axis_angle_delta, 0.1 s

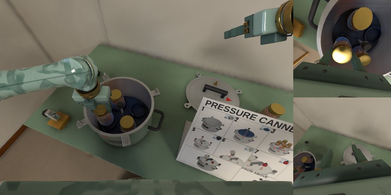R 514 -272 392, 71 18 -69, 24 -97 0, 60. L 391 178 149, 0 0 -100, 0 -100 0, 55. Base. Head 0 56. Camera 131 0 619, 56 0 -83, 0 -100 0

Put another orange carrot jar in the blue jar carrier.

right position: 0.0 0.0 0.0
left position: -0.1 0.1 -0.4; rotation: 0.01 -1.00 -0.01 0.5; gripper: 4.5
base: 0.0 0.0 0.0
head: 0.0 0.1
